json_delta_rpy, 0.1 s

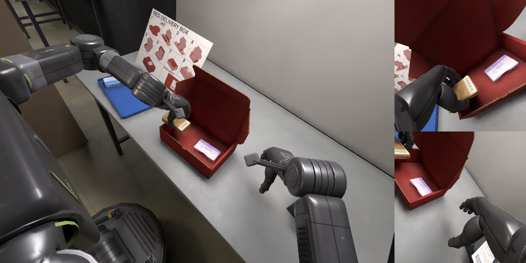R 475 -293 163, 0 0 -100, 87 49 -1, 84, tips 15 -3 124, 21 96 125, 4 96 125, -12 96 121, -28 97 106. L 445 47 110, 0 0 -100, -100 -5 0, 47, tips 16 -16 124, 21 -79 125, 4 -78 125, -12 -73 122, -27 -75 109. Base. Camera 130 -290 635, 50 38 -78, 71 -70 11

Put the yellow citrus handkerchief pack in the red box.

{"right": {"grip": 0.87}, "left": {"position": {"x": 7.9, "y": -4.1, "z": -19.2}, "grip": 0.48}}
